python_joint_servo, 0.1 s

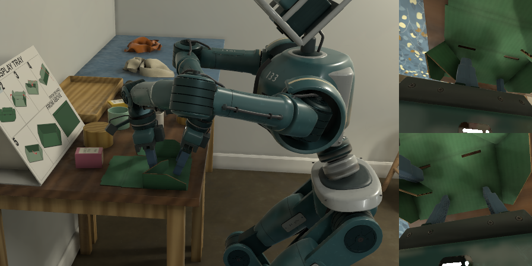R joints 94 4 -97 113 -109 90 -68, 357 59 18, 37 0 -93, -2 -100 0, 70. L joints 111 32 -115 100 -64 80 -121, 417 131 36, -20 0 -98, -1 -100 0, 0. Torso joints 254. Base. Camera 252 1434 668, 3 -93 -37, -100 -5 3
right.servo_j([1.646, 0.062, -1.687, 1.974, -1.898, 1.570, -1.195])
right.gripper.move(0.070)
left.servo_j([1.938, 0.555, -2.014, 1.749, -1.115, 1.390, -2.110])
left.gripper.move(0.000)
torso.move(0.254)
base.move(0.000, 0.000, 0.000)

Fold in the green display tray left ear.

right.servo_j([1.640, 0.058, -1.691, 1.983, -1.902, 1.567, -1.179])
left.servo_j([1.908, 0.495, -2.000, 1.613, -1.103, 1.403, -2.106])
